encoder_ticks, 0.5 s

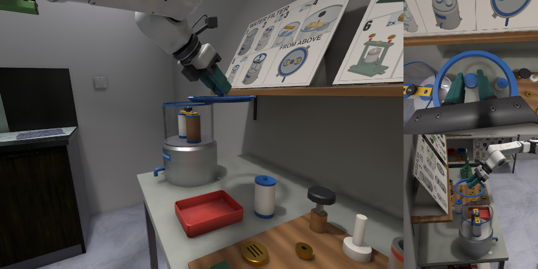R joints 85 75 -86 109 -119 52 22, 861 -193 327, 76 7 -65, 8 -100 0, 29. Torso joints 518. Camera 522 -630 321, 52 83 -22, 84 -53 -3
3020,2905,1074,3291,690,2635,2301,29,518

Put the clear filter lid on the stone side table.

2921,2823,1034,3118,594,2554,2285,0,519
